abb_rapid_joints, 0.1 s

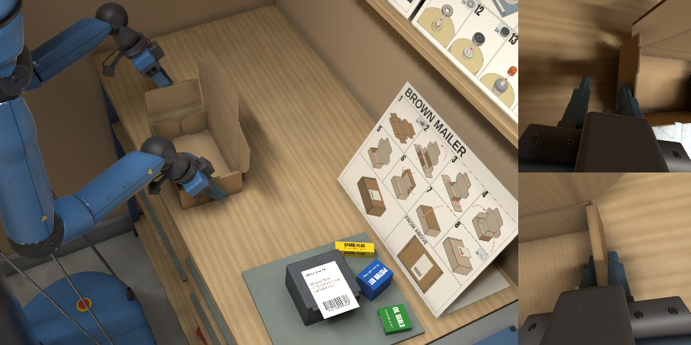R joints -27 -11 96 -20 -57 37, 456 -92 26, 56 -2 -83, -5 -100 0, 13. L joints 11 -11 114 21 -81 -17, 453 209 116, 42 -28 -86, -17 -96 23, 38. Torso joints 831. Base. Camera 95 -1051 1255, 29 59 -75, 90 -43 1
T_ROB_R: MoveAbsJ [-27.3,-10.9,96.5,-19.6,-56.5,36.9], vmax, fine, tool0;
T_ROB_R: g_MoveTo 13.1;
T_ROB_L: MoveAbsJ [11.3,-11.1,114.3,21.2,-81.1,-16.9], vmax, fine, tool0;
T_ROB_L: g_MoveTo 37.8;
Set_torso [830.9];
Set_base [0.0,0.0,0.0];

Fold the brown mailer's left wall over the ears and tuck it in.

T_ROB_R: MoveAbsJ [-27.5,-11.0,96.0,-20.4,-55.5,38.0], vmax, fine, tool0;
T_ROB_R: g_MoveTo 4.3;
T_ROB_L: MoveAbsJ [3.7,-12.6,117.7,11.8,-78.7,-8.2], vmax, fine, tool0;
T_ROB_L: g_MoveTo 74.8;
